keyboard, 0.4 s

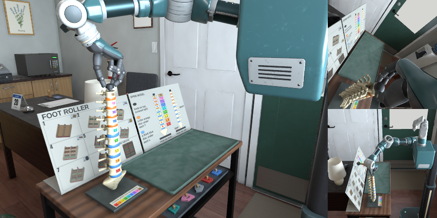R -175 116 740, 0 100 -1, 75 1 66, 20, tips 14 29 124, 24 62 126, 6 65 125, -10 43 56, -22 41 51. Base. Camera 522, 0 27 96, 100 1 0

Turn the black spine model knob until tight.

> z6 thumb -1 -7 1 index 0 5 1 middle 0 5 1
